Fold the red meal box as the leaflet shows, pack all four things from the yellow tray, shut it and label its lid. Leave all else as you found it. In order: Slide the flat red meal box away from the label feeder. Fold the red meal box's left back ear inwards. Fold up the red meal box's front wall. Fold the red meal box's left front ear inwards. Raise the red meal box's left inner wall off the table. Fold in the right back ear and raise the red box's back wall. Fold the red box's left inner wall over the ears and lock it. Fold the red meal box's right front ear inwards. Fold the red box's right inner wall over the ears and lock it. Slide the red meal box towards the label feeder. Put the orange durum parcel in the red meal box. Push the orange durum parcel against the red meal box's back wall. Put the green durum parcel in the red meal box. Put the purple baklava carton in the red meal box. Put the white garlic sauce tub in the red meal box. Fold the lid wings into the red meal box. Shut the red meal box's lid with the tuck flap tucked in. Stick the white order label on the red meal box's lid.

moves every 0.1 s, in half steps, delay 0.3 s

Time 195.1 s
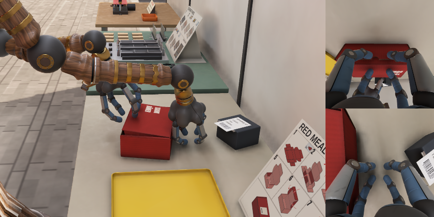C525 R532672563519593533566513426041t500470679i530500679m500530679r470499678e419584519 L473655574538593497441527576066t500543679i542500678m500457679r457500679e349602611

R517454490t500506498i491500496m500492497r508501497 L494468501t500499500i498500500m500501500r502501500
R521434488t500501500i499500500m500500501r500501500 L501448510502508502500t500492500i492500500m499506501r507499500
R517422488t500501500i499500500m500499500r501500500 L508444525504520502500t500488500i487500500m499511500r512499500
R515428489499498492500t500505498i494500497m500493497r506500497 L521454550508538503500t500488500i487500500m500512500r512499500
R517444492498494478500t500499500i502500501m500501500r498500501 L531470574515554507500t500496499i493500498m500507498r506500498
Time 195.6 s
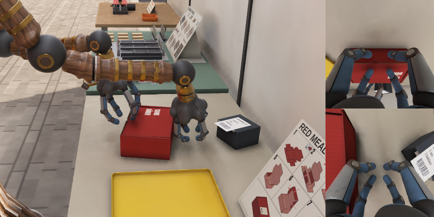C525 R534667563519592533567512426036t500472678i526500678m500527678r472500678e420584519 L472655574531595497439522576067t500544679i544500679m501458678r457501679e352602610

R518468496497488462500t500499501i504500502r498500502 L538478585517562507500t500499500i498500499m500501500r501500500
R520484498495484448500i505500503 L540480587517564507500t500499499i497500499m500502499r502500499
R520496498497482442500i502500501m500502501 L540478587517566507500t500490496i487500495m500512495r513500495
R522498498497482440500 L540478585517566507500t500483492i476500488m500523488r523500488
R524500496496482438500 L540478585517564507500t500500502i502500502m500499502r498500502
